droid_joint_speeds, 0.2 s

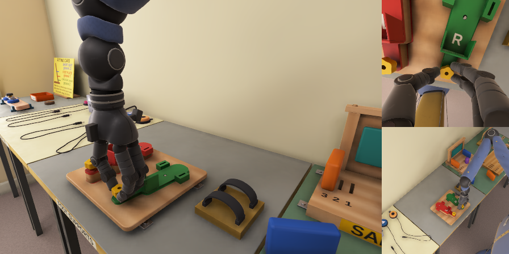R joints 107 49 -124 136 -67 -7 -88, 515 -257 836, 0 0 -100, -19 -98 0, 22, tips 0 -22 176, 15 21 178, -15 24 178. Torso joints 667. Camera 204 -547 1112, 88 34 -34, 36 -93 0

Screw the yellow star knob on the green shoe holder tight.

[-0.04, 0.02, 0.06, -0.01, -0.04, 0.00, 0.89, 0.96, 0.000, 0.034, -0.018, 0.000, -0.029, -0.012, 0.000, -0.025, -0.011, 0.000]
